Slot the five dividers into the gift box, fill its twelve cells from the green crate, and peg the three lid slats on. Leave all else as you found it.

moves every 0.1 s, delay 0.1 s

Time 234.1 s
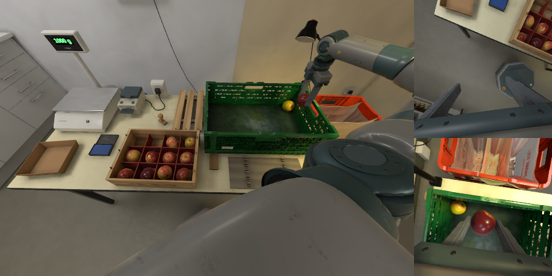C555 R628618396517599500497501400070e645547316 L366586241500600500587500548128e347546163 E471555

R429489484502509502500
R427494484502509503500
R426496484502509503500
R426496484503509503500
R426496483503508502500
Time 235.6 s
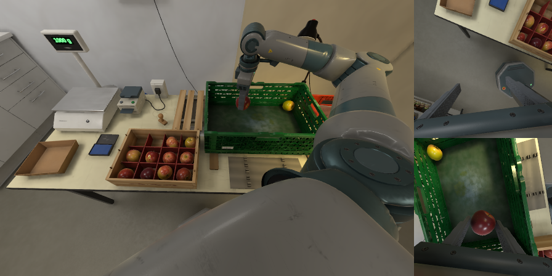C555 R541610378511599506461510408070e614557350 L366586241500600500587500548128e348546163 E471555

R427496483503509503500e440489533
R428496483503509502500e437484531
R427496483503508502500e435482528
R428497484502508503500e433481524
R428499485502508503500e432488520
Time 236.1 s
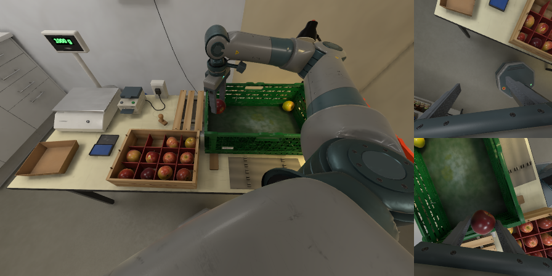C555 R511609371509599509450512414070e589554363 L366586241500600500587500549128e348546163 E471555

R429504484502508503500e432495516
R430511484503508504500
R430517485503508504500
R431522485503508504500
R431523485502508504500
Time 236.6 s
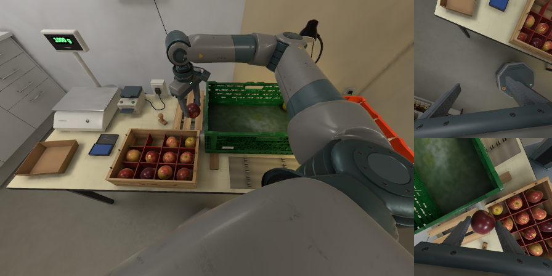C555 R482611365506599511440512421070e562552370 L366586241500600500587500548128e348546163 E471555

R432524485502507504500
R432524485502507504500
R432524485503507504500
R433524485503508504500
R436523486503508504500
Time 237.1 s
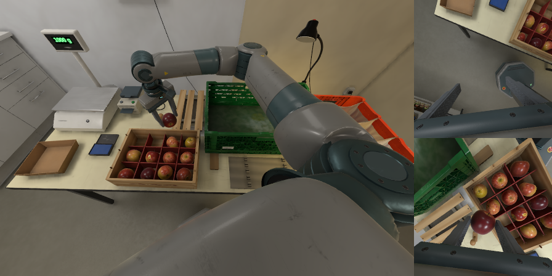C555 R454622359504599513431512428070e535558368 L366586241500600500587500549128e349546163 E471555

R443521488503507504500
R459520491
R476518494
R490512498
hold
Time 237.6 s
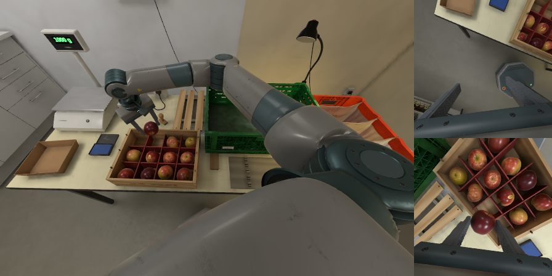C555 R433631355501599516425511435070e515564363 L367586241500600500587500549128e349546163 E471555

R500501500500500501500
hold
hold
hold
hold
R503499500
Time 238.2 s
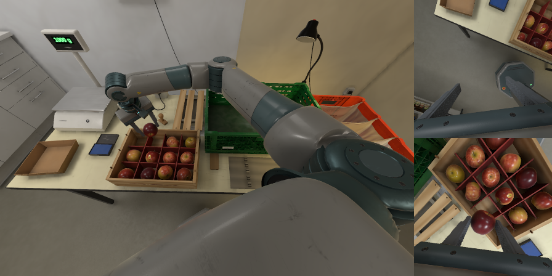C555 R431633355500599516425511435070e515565362 L366586241500600500587500548128e349546163 E471555

hold
R503498500
hold
hold
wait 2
R501509500
